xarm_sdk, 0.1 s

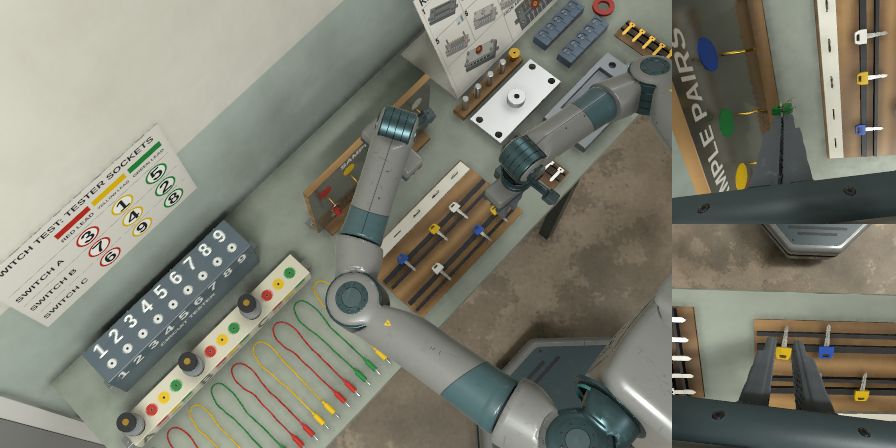R 481 -137 73, 0 1 -100, 11 99 1, 20. L 708 11 174, 13 0 -99, -99 0 -13, 1. Base. Camera 185 508 1813, 30 -19 -94, -71 -70 -8
right.set_servo_cartesian([481.1, -136.8, 72.6, 179.5, -0.3, 173.4])
right.set_gripper_position(132)
left.set_servo_cartesian([707.7, 11.4, 173.6, -172.4, 0.3, -90.0])
left.set_gripper_position(7)
base.move(0.0, 0.0, 0.0)

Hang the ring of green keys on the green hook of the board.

right.set_servo_cartesian([480.6, -136.4, 71.8, 179.8, 0.2, 173.8])
left.set_servo_cartesian([726.6, 11.2, 168.7, -172.1, 0.0, -90.1])
left.set_gripper_position(0)
